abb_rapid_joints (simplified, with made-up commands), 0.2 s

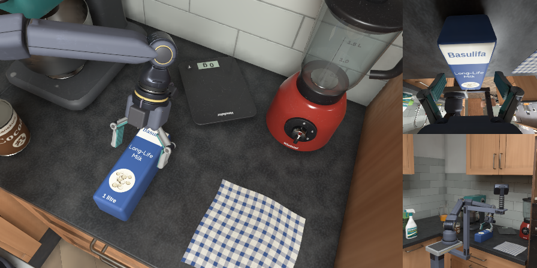R joints -30 63 -78 92 39 95 -55, 449 -111 1023, -48 0 -88, 0 -100 0, 96. Camera 204 -325 1595, 52 18 -84, 42 -91 7
MoveAbsJ [-29.7,63.3,-78.0,91.9,39.4,95.0,-55.2], v10, fine, tool0;
g_MoveTo 96.0;

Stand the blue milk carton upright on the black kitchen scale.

MoveAbsJ [-30.9,65.1,-76.7,97.6,41.4,89.9,-57.4], v200, fine, tool0;
g_MoveTo 83.0;
